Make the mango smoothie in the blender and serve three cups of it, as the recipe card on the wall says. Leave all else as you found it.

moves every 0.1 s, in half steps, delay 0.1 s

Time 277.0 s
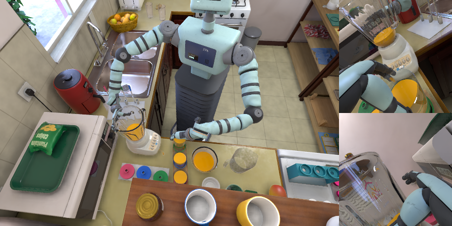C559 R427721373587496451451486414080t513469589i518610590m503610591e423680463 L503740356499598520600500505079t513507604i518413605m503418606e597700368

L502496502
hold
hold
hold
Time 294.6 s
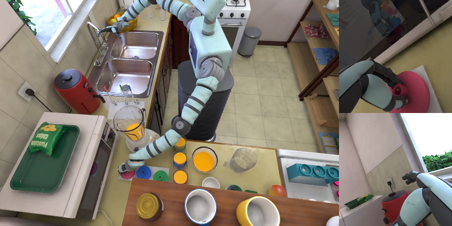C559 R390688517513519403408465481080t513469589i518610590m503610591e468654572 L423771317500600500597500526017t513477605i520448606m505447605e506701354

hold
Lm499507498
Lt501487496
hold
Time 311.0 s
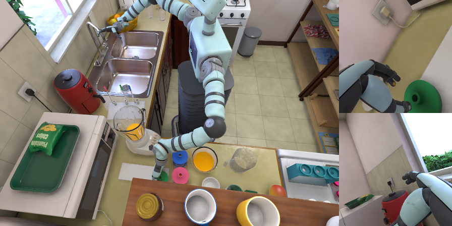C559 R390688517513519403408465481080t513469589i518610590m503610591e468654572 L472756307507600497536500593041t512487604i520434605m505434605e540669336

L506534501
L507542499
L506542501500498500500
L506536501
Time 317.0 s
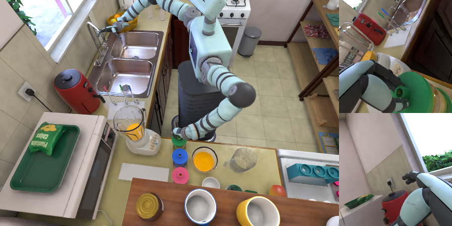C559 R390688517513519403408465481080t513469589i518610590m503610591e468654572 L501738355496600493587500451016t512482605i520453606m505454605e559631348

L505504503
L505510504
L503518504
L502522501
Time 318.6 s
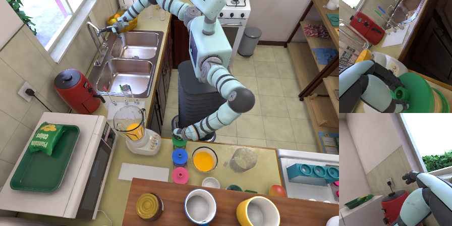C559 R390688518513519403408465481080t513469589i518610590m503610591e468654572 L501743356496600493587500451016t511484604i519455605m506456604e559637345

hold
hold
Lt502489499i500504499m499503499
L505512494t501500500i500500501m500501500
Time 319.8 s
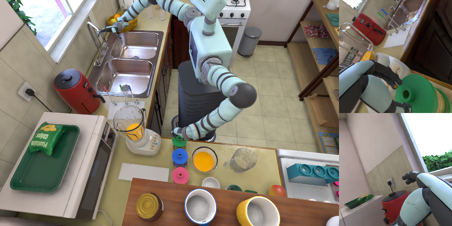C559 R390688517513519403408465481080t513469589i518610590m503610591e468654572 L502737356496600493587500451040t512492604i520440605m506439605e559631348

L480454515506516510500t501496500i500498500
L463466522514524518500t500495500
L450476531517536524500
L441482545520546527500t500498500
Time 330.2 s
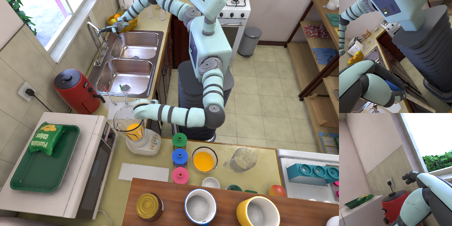C559 R390688517513519403408465481080t513469589i518610590m503610591e468654572 L476700372510600499489500401002t513469604i520456605m505452605e535652338

L568482399498494499500
L568484399
L566484398500496500500
L563486399498496499500
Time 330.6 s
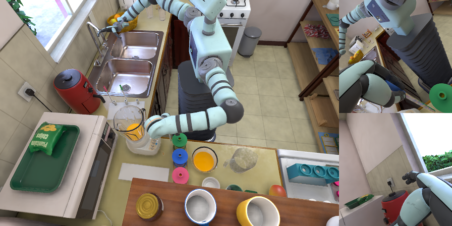C559 R390688517513519403408465481080t513469589i518610590m503610591e468654572 L491696350510600499493500400002t513469604i520456605m505452605e551645340

L561488405499496497500
L554490415499496497500
L545494428498496499500
L532496451
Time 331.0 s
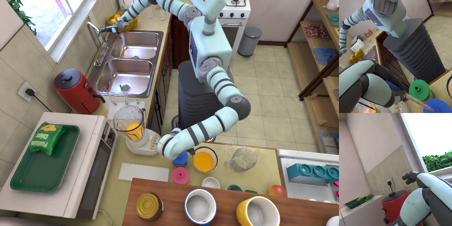C559 R390688517513519403408465481080t513469589i518610590m503610591e468654572 L503695330510599500496501400002t513469604i520456605m505452605e556643342

L520498472
L509498486
L504496497
hold
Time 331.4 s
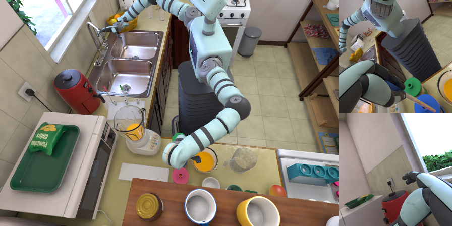C559 R390688517513519403408465481080t513469589i518610590m503610591e468654572 L506695324511599500497500400002t513469604i520456605m505452605e557643342

hold
hold
hold
L501498503
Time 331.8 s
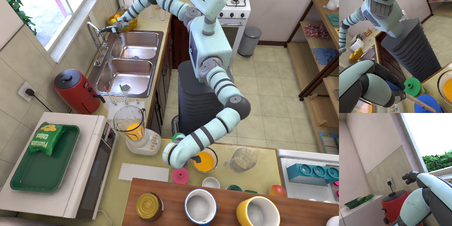C559 R390688517513519403408465481080t513469589i518610590m503610591e468654572 L506694324511599500497500400002t513469604i520456605m505452605e557643342

hold
hold
L503496504
hold
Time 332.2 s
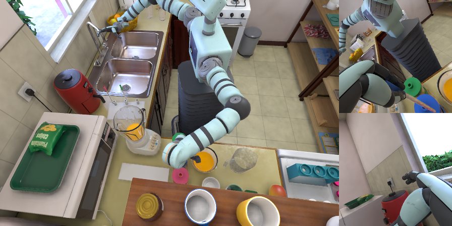C559 R390688517513519403408465481080t513469589i518610590m503610591e468654572 L506695324511599500497500400002t513469604i520456605m505452605e556643342

hold
L499502506501500503500
L497506512505500504500
L496510518508500506500
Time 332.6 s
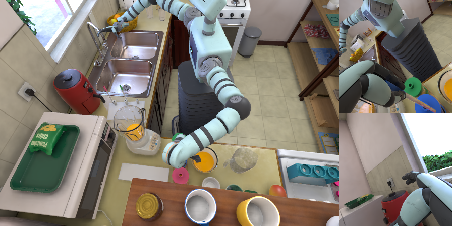C559 R390688517513519403408465481080t513469589i518610590m503610591e468654572 L506695325510600501497501400002t513469604i520456605m505452605e557643342

L494514522510500507500
L493512519508500506500
L496508514505500504500
L500504509503500504500
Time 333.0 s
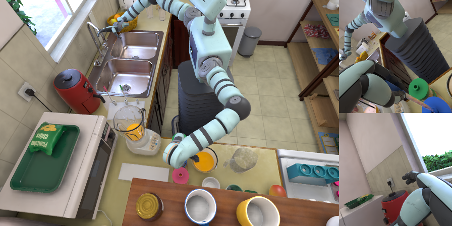C559 R390688517513519403408465481080t513469589i518610590m503610591e468654572 L504699329505600507497507400002t513469604i520456605m505452605e557643342

hold
hold
hold
L501496503
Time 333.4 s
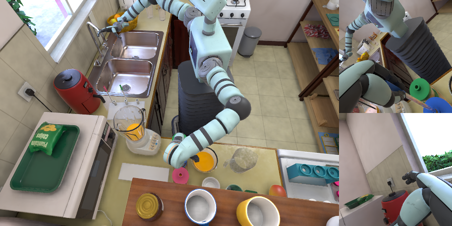C559 R390688517513519403408465481080t513469589i518610590m503610591e468654572 L504699330504600508496508400002t513469604i520456605m505452605e557643342

L501498503
L501506503
L501514503
L502528501
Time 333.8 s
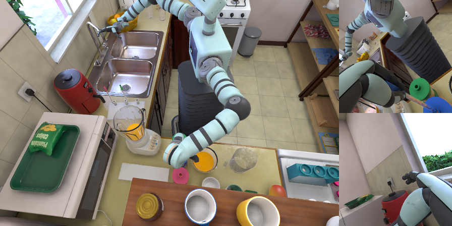C559 R390688517513519403408465481080t513469589i518610590m503610591e468654572 L503701330504600508497508400002t513468604i520457605m505452605e557643342

L504542502
L504554502
L502562501
L502564501
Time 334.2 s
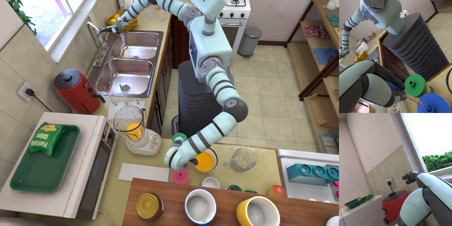C559 R390688517513519403408465481080t513469589i518610590m503610591e468654572 L503712330504600508496508400002t513468604i520457605m505452605e555645341

L502564501
L503564499
L502562501
L504550502500500500500
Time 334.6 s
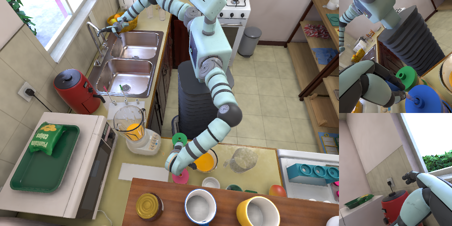C559 R390688517513519403408465481080t513469589i518610590m503610591e468654572 L503725330504600508497508400002t513468604i520457605m505452605e551650339

L504534502
L501516503
L501502503
hold
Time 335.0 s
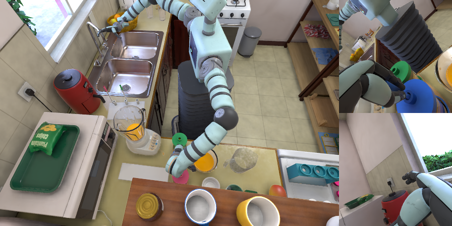C559 R390688517513519403408465481080t513469589i518610590m503610591e468654572 L503734330504600509497509400002t513468604i520457605m505452606e548654337

hold
hold
Lt501496499m500503499
Lt500499500i500501500m500501500
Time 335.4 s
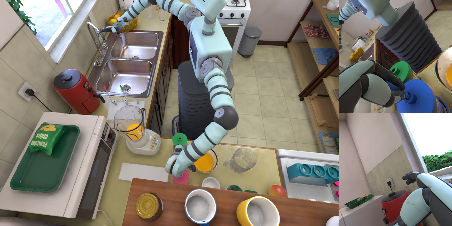C559 R390688517513519403408465481080t513469589i518610590m503610591e468654572 L503734330504600508497508400002t513468604i520457605m505452606e548654337

Lt500501500i500499500m500499500
Lt500501500i500498500m500499500
Lt500502500i500497500m500498500
Lt500503500i500497500m500498500
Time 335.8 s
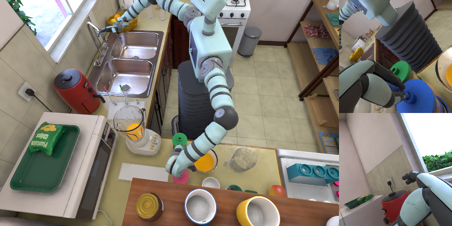C559 R390688517513519403408465481080t513469589i518610590m503610591e468654572 L503734330504600508497508400005t513470604i520456605m505450606e548654337

Lt500506500i501492500m500494499
Lt500511500i500486500m500490499
Lt500509500i500487500
hold
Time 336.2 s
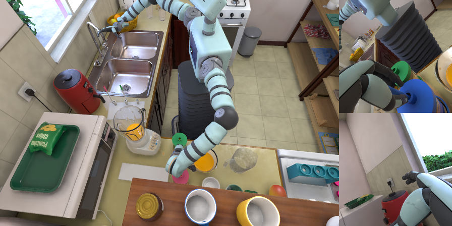C559 R390688517513519403408465481080t513469589i518610590m503610591e468654572 L503734330504600508497508400021t512477604i520445605m505443605e548654337

Lt500503500
hold
hold
hold
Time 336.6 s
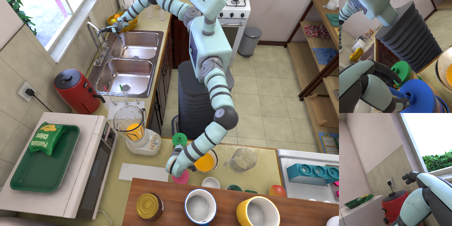C559 R390688517513519403408465481080t513469589i518610590m503610591e468654572 L503734330504600508497508400030t512482604i520440605m505439605e548654337

L502494501
L502490501
L503484504
L501472503
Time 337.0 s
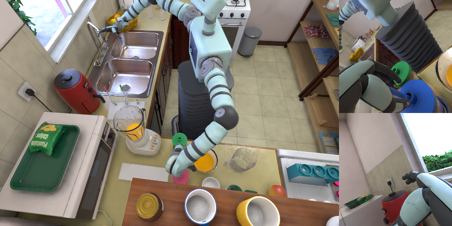C559 R390688517513519403408465481080t513469589i518610590m503610591e468654572 L503733329504600508497508400030t512482604i520440605m505439605e548654337

L502460501
L499448502
L497438507
L488438521
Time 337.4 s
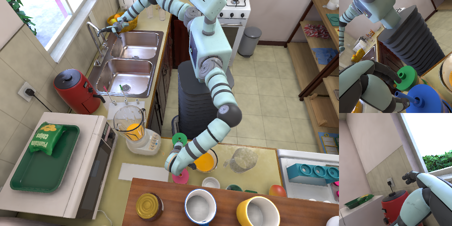C559 R390688517513519403408465481080t513469589i518610590m503610591e468654572 L503723330504600508497508400030t512482604i520440605m505439605e550650338

L478444536498500499500
L467448551
L457450566498498499500
L452452577
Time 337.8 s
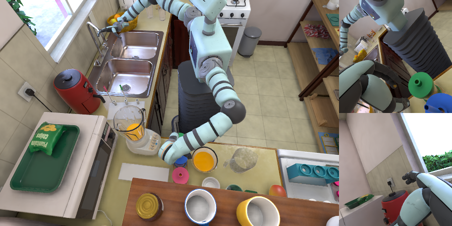C559 R390688517513519403408465481080t513469589i518610590m503610591e468654572 L497712338505600506497507400030t512482604i520440605m505439605e553646340

L448456582497498501500
L441458587
L434458593499498502500
L429462594497496501500e444516493
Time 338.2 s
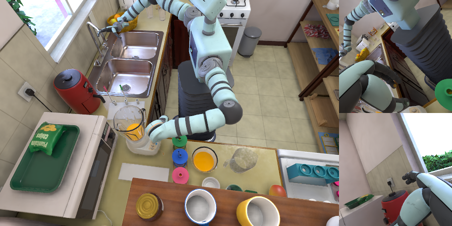C559 R390688517513519403408465481080t513469589i518610590m503610591e468654572 L484702357505600504498504400030t512482604i520440605m505439605e550646340

L426468595e431516496
L423476596499496502500e418518501
L421484597499494502500
L421492597499494502500
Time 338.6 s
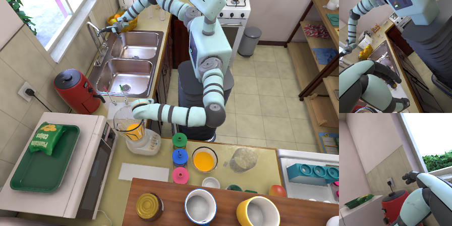C559 R390688517513519403408465481080t513469589i518610590m503610591e468654572 L467696377505600501501501400030t512482604i520440605m505439605e536650339

L420502595499492502500
L419510592499492502500
L417516591499492502500
L418524589499492502500
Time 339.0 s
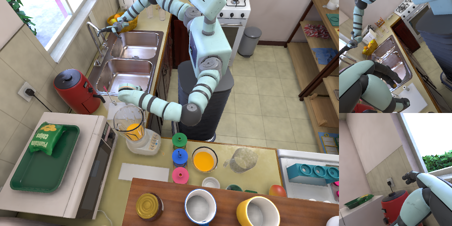C559 R390688517513519403408465481080t513469589i518610590m503610591e468654572 L449697398505600500506500400030t512482604i520440605m505439605e514655343

L418530589501492503500
L420536588502492501500
L421538587500492500500
L424540586500492500500
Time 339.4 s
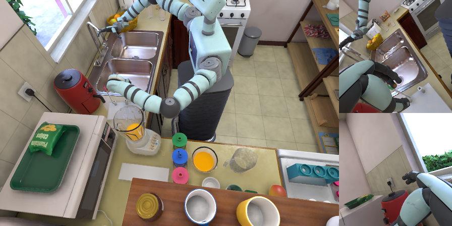C559 R390688517513519403408465481080t513469589i518610590m503610591e468654572 L430704417506600501512500401030t512482604i520440605m505439605e493661356

L426542582500492500500
L432542578501494498500
L439540573501494498500
L446536563500494500500
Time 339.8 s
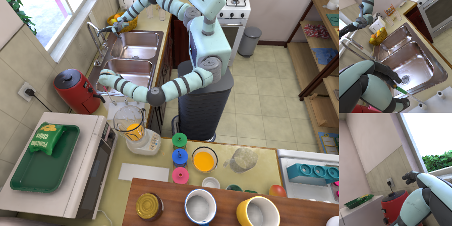C559 R390688517513519403408465481080t513469589i518610590m503610591e468654572 L416712433509600501516500401030t512482604i520440605m505439605e478667375

L456530550
L472520535499498502500
L484512519
L495506506501498503500
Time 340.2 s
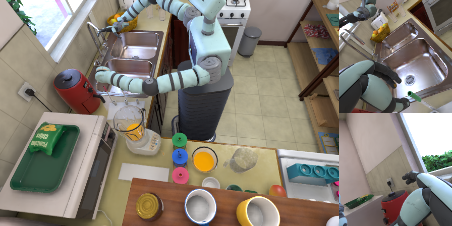C559 R390688518513519403408465481080t513469589i518610590m503610591e468654572 L406719445510599501519499402030t512482604i520440605m505439605e470671393

hold
L504498497
L503498499500500500500
hold
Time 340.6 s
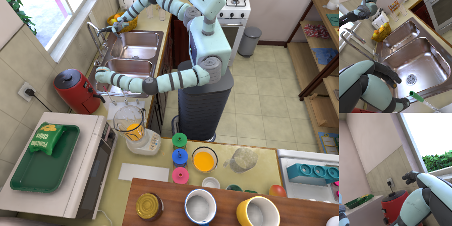C559 R390688517513519403408465481080t513469589i518610590m503610591e468654572 L404720446509600502520500402030t512482604i520440605m505439605e470671395

hold
hold
hold
L507496494
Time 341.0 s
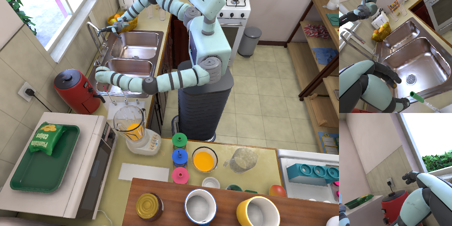C559 R390688518513519403408465481080t513469589i518610590m503610591e468654572 L404720447509600502520500402030t512482604i520440605m505439605e470671395

L508496493
hold
hold
hold
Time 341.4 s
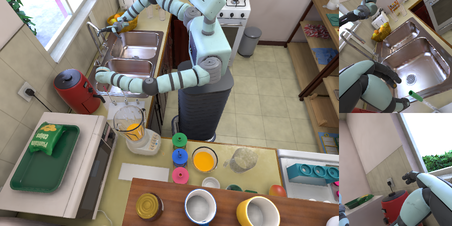C559 R390688517513519403408465481080t513469589i518610590m503610591e468654572 L405720446509600502520500402030t512482604i520440605m505439605e470671394

L505504498
L507514499
L510526498
L511536496
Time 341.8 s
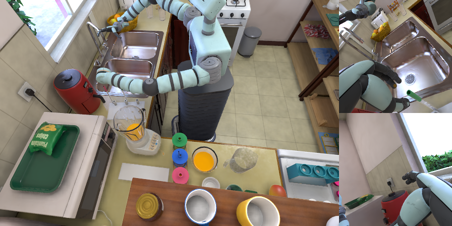C559 R390688518513519403408465481080t513469589i518610590m503610591e468654572 L405722446509600502520500402030t512482604i520440605m505439605e470672394

L510538498
L509534500
L507532499
L507528499
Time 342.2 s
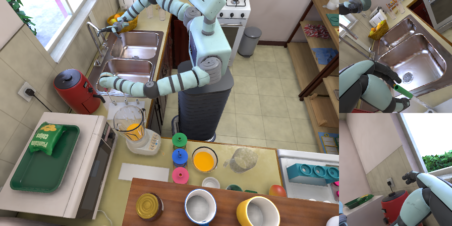C559 R390688517513519403408465481080t513469589i518610590m503610591e468654572 L406731446509600502520500402030t512482604i520440605m505439605e471677394

L505520498
L505512498
hold
hold
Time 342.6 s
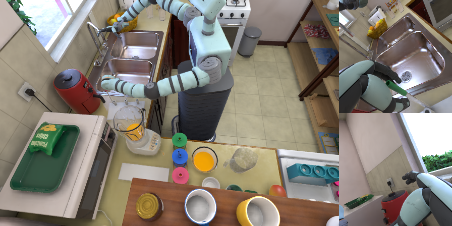C559 R390688518513519403408465481080t513469589i518610590m503610591e468654572 L407736446509600502520500402030t512482604i520440605m505439605e471680394

hold
Lt500494500i500504500m500505500
hold
Li500504500
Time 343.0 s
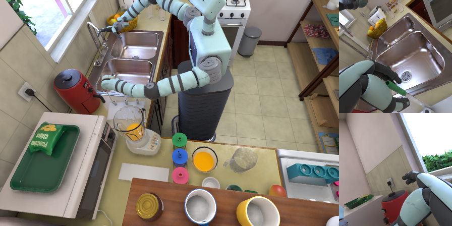C559 R390688518513519403408465481080t513469589i518610590m503610591e468654572 L407736446509600502520500402026t512480604i520441605m505442605e471680394

Lt500496500i500505500m500505500
Lt500496500m500505500
Li500505500
Lt500496500i500505500m500505500
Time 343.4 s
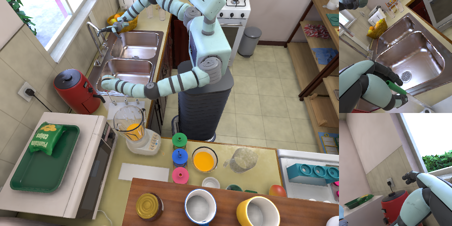C559 R390688518513519403408465481080t513469589i518610590m503610591e468654572 L407736446509600502520500402015t513474604i520447605m505447605e471680394

Lt500496500i500505500m500505500
Lt500496500i500505500
Lt500496500i500505500m500505500
Li500505500m500505500
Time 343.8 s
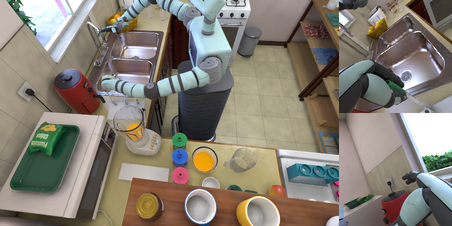C559 R390688518513519403408465481080t513469589i518610590m503610591e468654572 L407736446509600502520500402006t513470605i520452606m505452605e471680394

Lt500501500i500500499m500505500
L504498497t501495499i499502499m500501499
Lt501490497i499503498m500501498
hold
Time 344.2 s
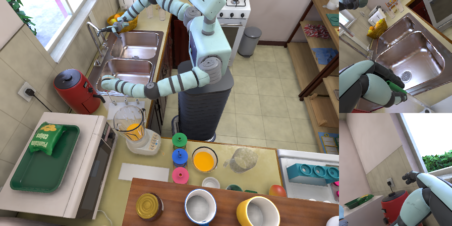C559 R390688518513519403408465481080t513469589i518610590m503610591e468654572 L407736446509600502520500402004t513471605i520453605m505455606e471680394

Li499505499m500503498
hold
Li499506498
hold
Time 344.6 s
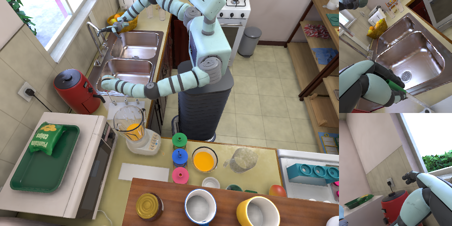C559 R390688518513519403408465481080t513469589i518610590m503610591e468654572 L407736446509600502520500402003t513469604i520453606m505454605e471680394

Lt501491497
hold
hold
hold
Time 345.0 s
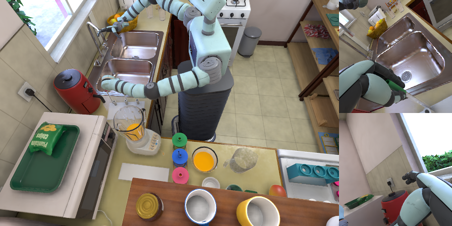C559 R390688518513519403408465481080t513469589i518610590m503610591e468654572 L407736446509600502520500402002t513469604i521454605m505454605e471680394

hold
hold
hold
hold
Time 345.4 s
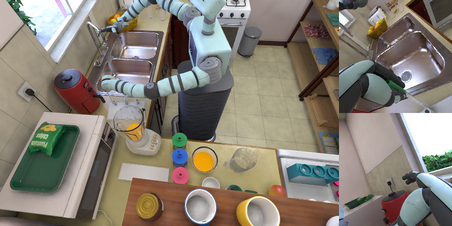C559 R390688518513519403408465481080t513469589i518610590m503610591e468654572 L407736446509600502520500402002t513469604i521454605m505454605e471680394

hold
hold
hold
hold
